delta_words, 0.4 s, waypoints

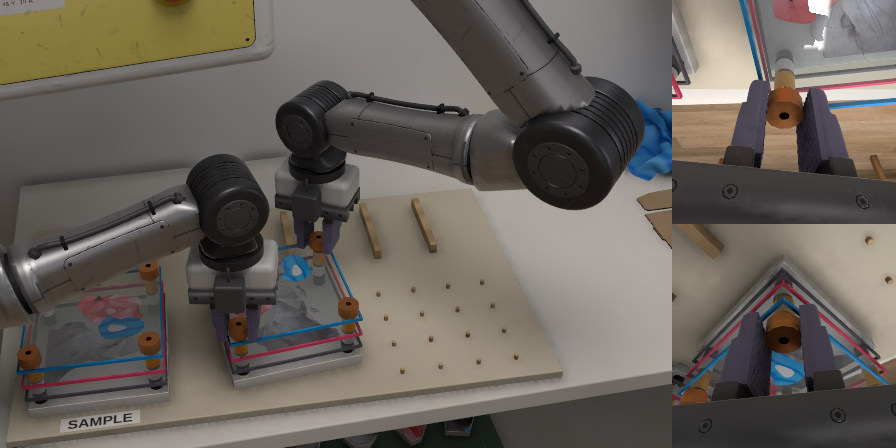R -24 722 942, 0 100 0, 94 0 -33, 24. L -113 722 778, 0 100 0, 100 0 -2, 24. Base. Camera 1628, 0 60 80, 100 0 0

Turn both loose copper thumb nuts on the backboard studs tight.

R up 1 cw 56 open 15 L away 1 cw 58 close 11 B500500500
